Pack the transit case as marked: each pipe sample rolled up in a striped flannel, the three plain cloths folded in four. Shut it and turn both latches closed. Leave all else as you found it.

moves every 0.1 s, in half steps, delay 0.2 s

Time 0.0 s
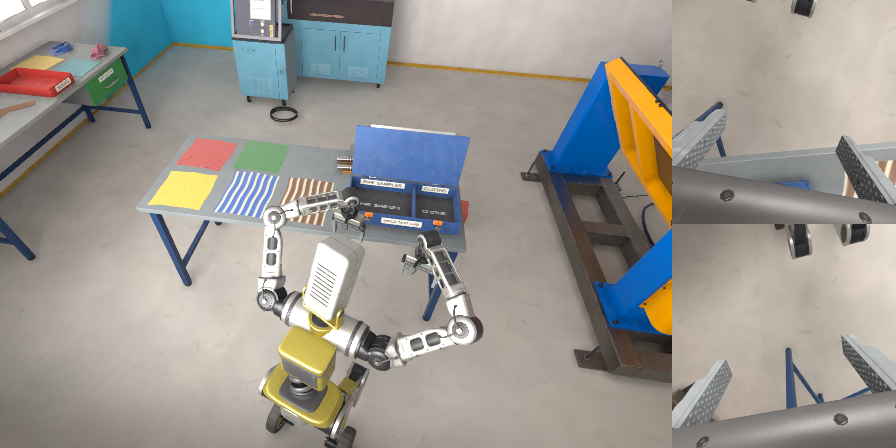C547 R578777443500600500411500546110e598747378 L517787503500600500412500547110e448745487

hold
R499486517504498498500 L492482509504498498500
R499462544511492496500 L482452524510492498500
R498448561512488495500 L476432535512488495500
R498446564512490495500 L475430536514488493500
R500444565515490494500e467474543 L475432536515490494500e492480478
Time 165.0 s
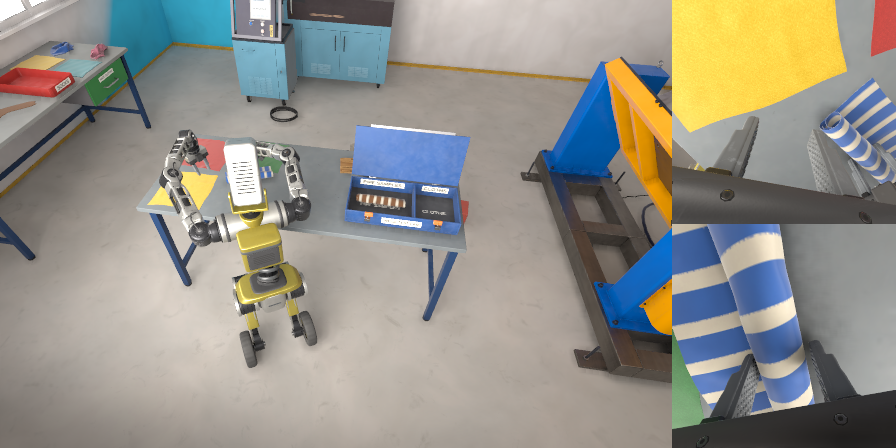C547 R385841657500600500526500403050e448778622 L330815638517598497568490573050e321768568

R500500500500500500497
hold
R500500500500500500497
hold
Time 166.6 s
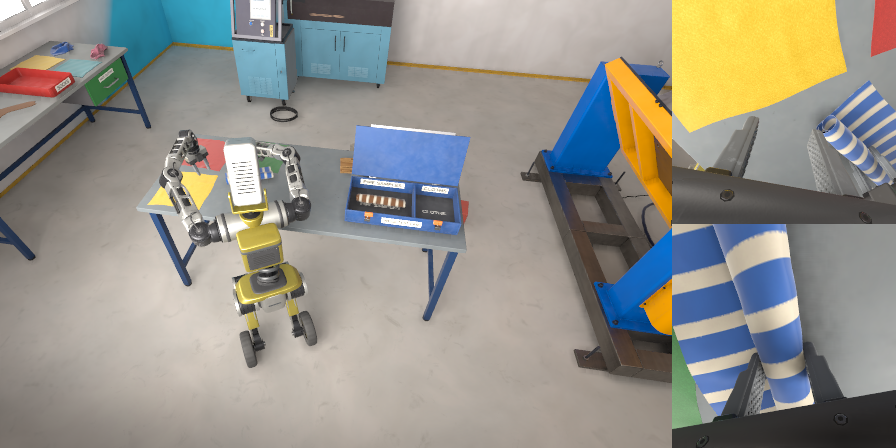C547 R385841654500600500526500403037e450776622 L330815638517598497568490573050e321768568

R507498470
R507496470
R509496468
R509498468497500500500
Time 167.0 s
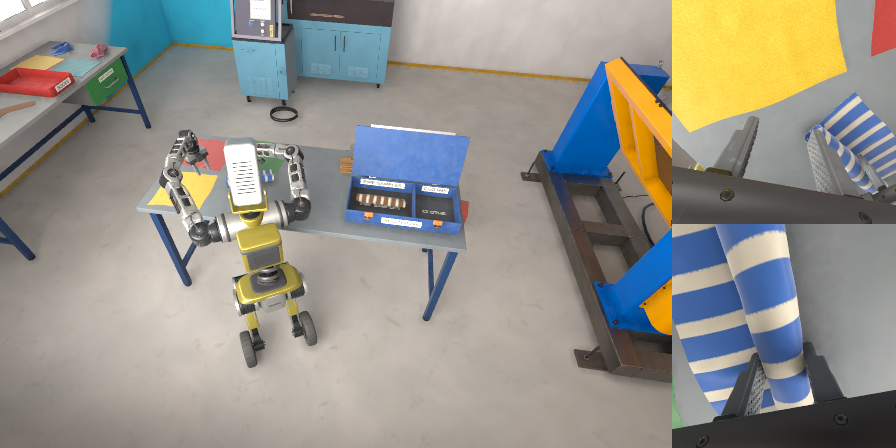C547 R387840647500600501525500403037e454773622 L330815638517598497568490573050e321768568

R507498470
R507498470
R509498468
R509498468
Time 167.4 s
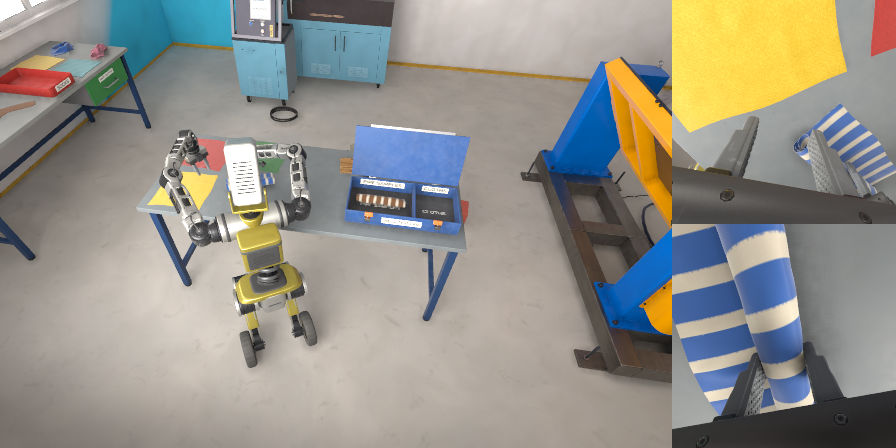C547 R389840640500600499525499403037e457772622 L330815638517598497568490573050e321768568

R507500470e510484495
R508504472
R504502483
R502500494
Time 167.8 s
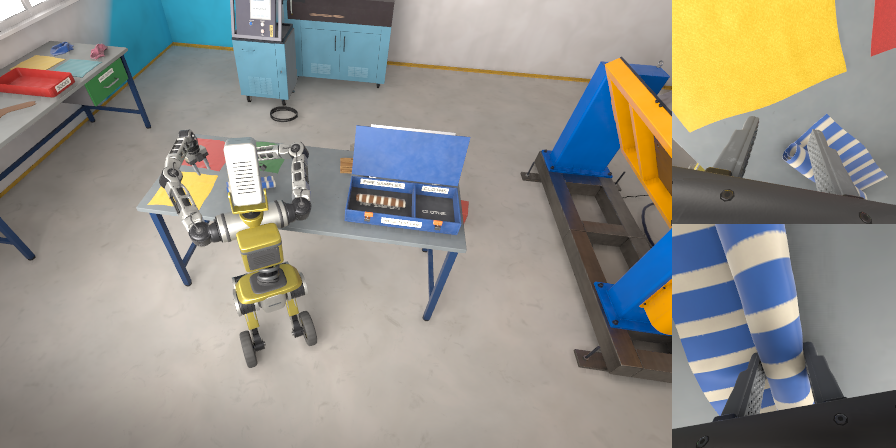C547 R391841633500600499525499403037e459769621 L330815638517598497568490573050e321768568

hold
hold
R500500500500500500509
hold
hold
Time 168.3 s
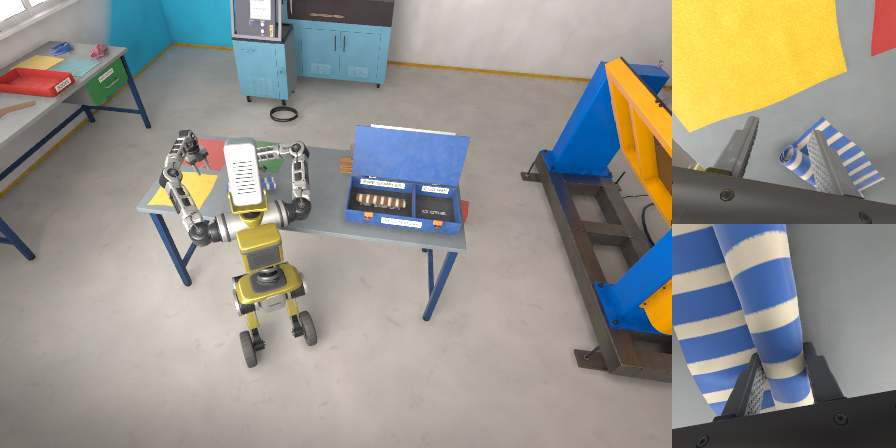C547 R391841633500600499525499403037e460769621 L330815638517598497568490573050e321768568

hold
R500500500500500500514
hold
hold
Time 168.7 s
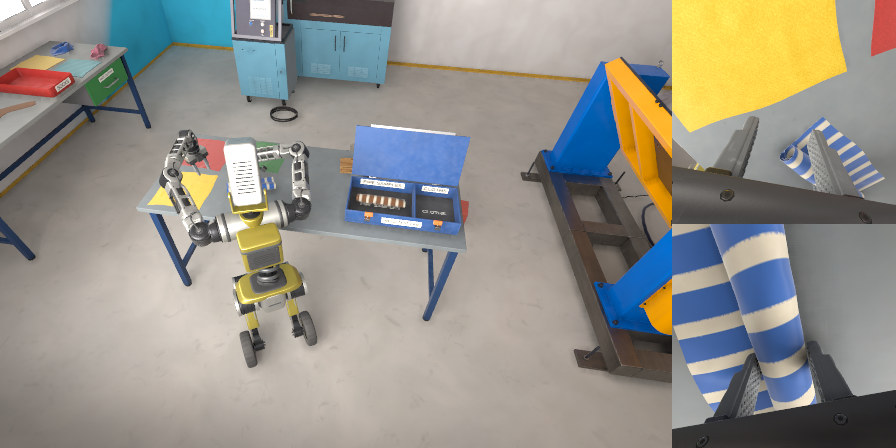C547 R391841633500600499525499403059e460769621 L330815638517598497568490573050e321768568

hold
R500478500
R500456500501498498500
R500454500
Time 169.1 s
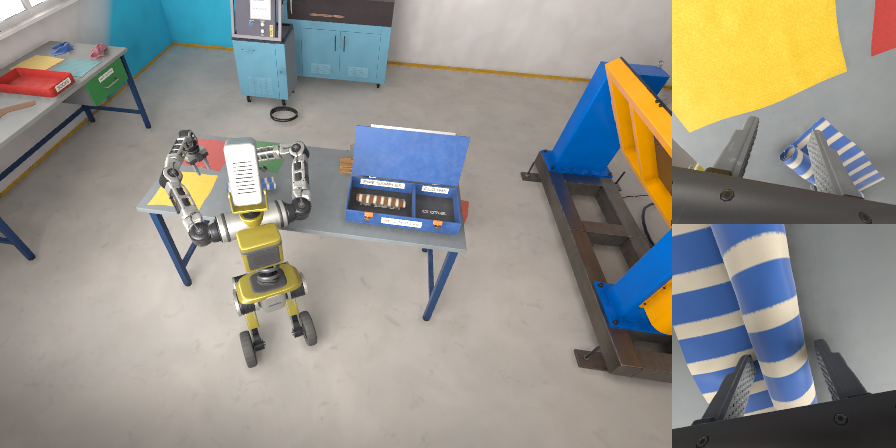C547 R391841633500600499525499403060e460768621 L330815638517598497568490573050e321768568

R500466500500498500497
R500480500500486500500
R500490500500472500497
R500494497500466500500
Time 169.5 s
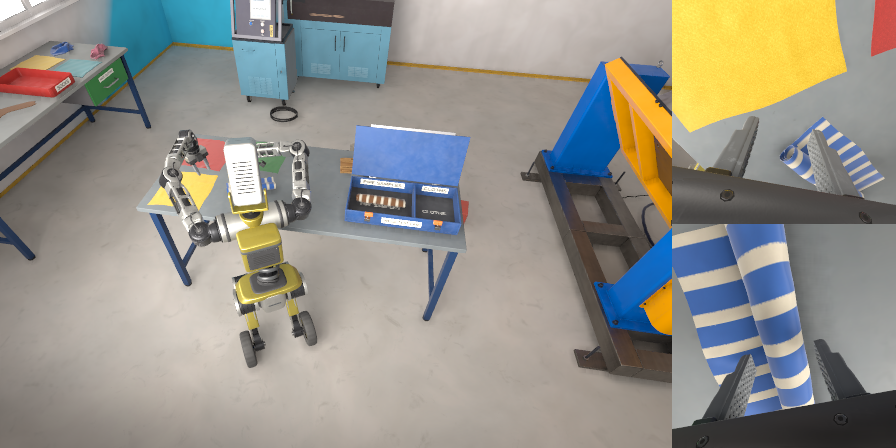C547 R391832633500600500528500404057e461765620 L330815638517598497568490573050e321768568

R501496496500466500497
R502496494500466500500
R502496494500466500497
R502496491500466500500
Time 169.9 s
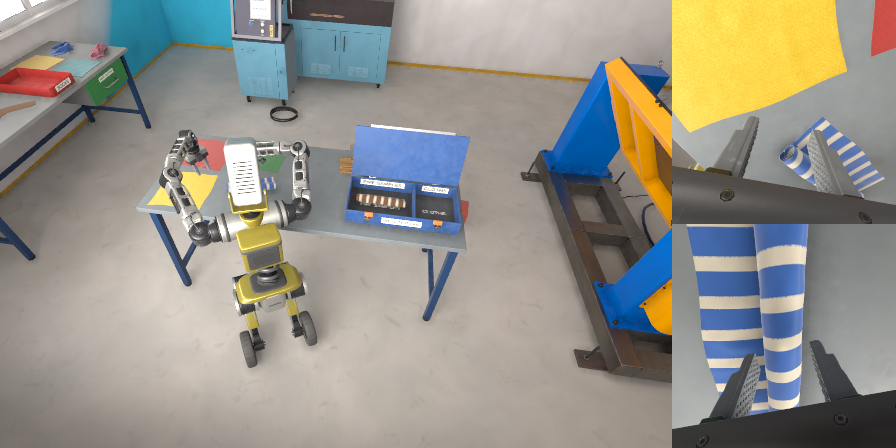C547 R391830632500600500551500414051e461766620 L330815638517598497568490573050e321768568

R502498491500468500497
R502498491500468500500
R502498488500466500497
R503500487500466500500
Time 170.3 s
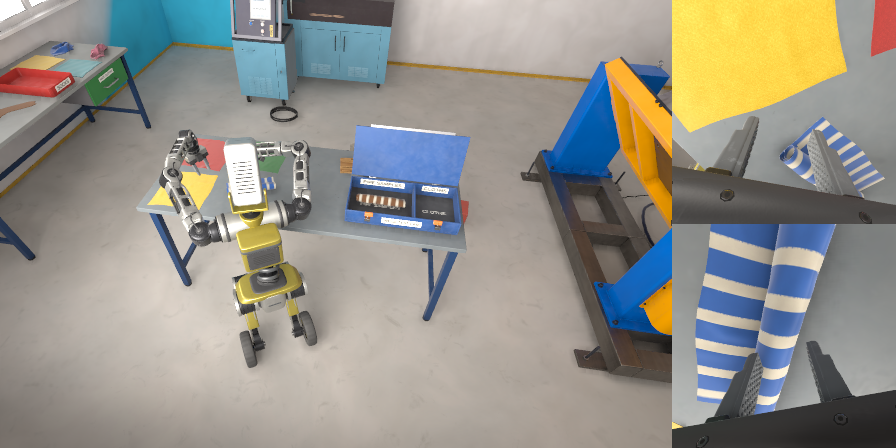C547 R391829630500600501571500430045e463767621 L330815638517598497568490573050e321768568

R503500490500468500497
R502500494500480500500
R501500496500494500497
hold
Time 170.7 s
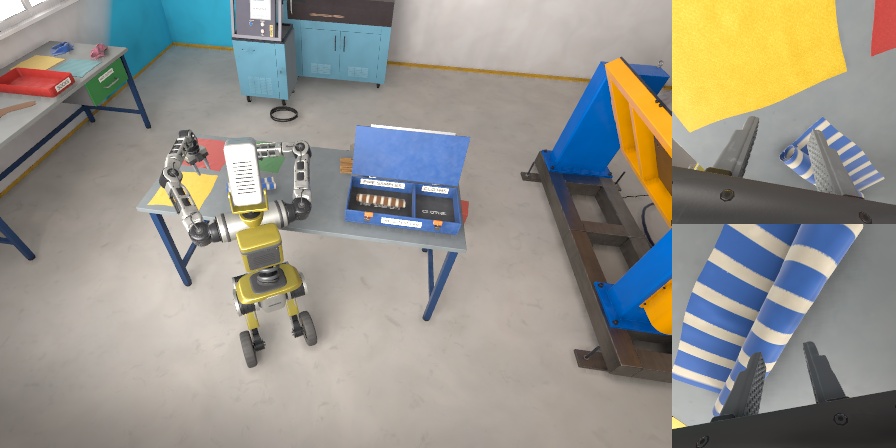C547 R392829628500600501586500449039e464767621 L330815638517598497568490573050e321768568

R500500500500502500497
hold
hold
R500506497498500499500
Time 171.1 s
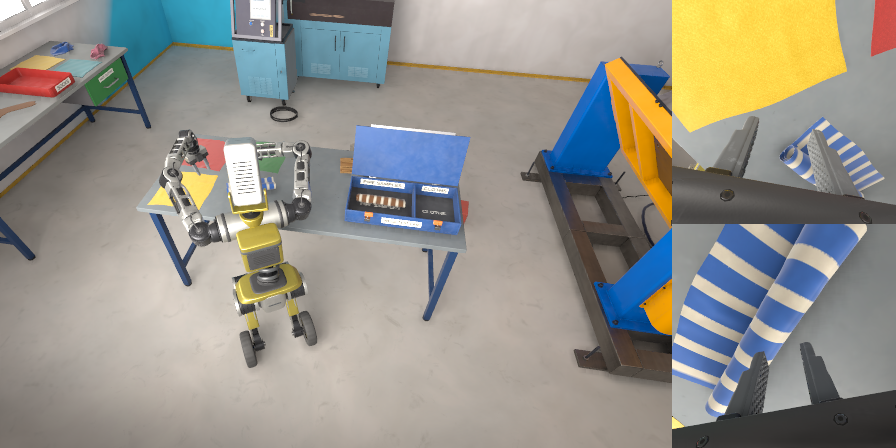C547 R392829628500600501586500449033e464767621 L330815638517598497568490573050e321768568

R500514494
R498520496
R498520499
R500512500499500502500
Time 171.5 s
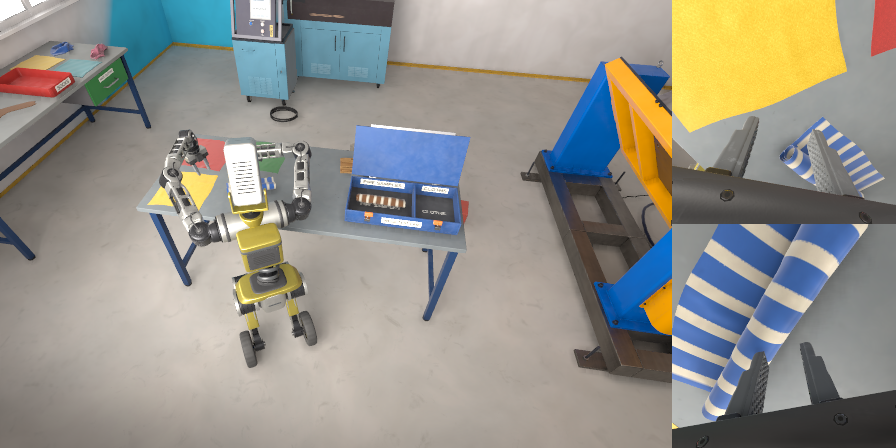C547 R392832627501600500586499450033e463768621 L330815638517598497568490573050e321768568

hold
hold
hold
R500502500
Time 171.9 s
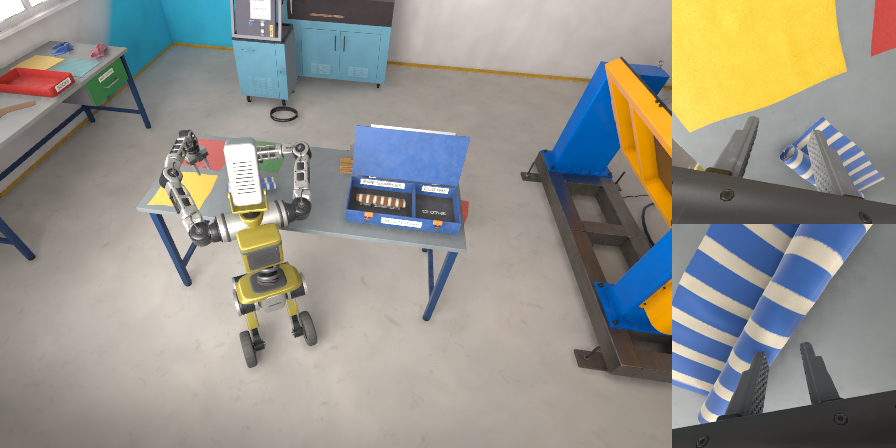C547 R392834627500600499586500450033e463769622 L330815638517598497568490573050e321768568

hold
R500502500
R500504500
R500504503
R499504507
R498504512
R498504512
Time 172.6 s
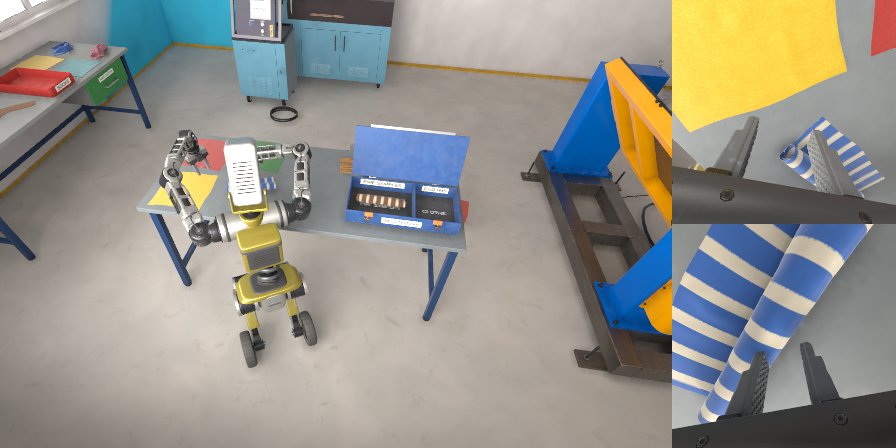C547 R392834628500600500586500449033e463769622 L330815638517598497568490573050e321768568

R498506512
R497506513
R497506513
R498506512
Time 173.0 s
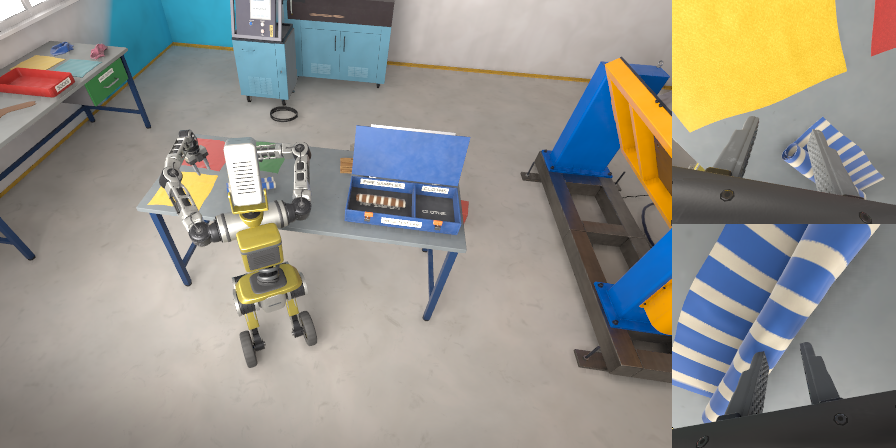C547 R391834630500600500586500449033e462770622 L330815638517598497568490573050e321768568

R497506510
R498506512
R498506512
R497506510
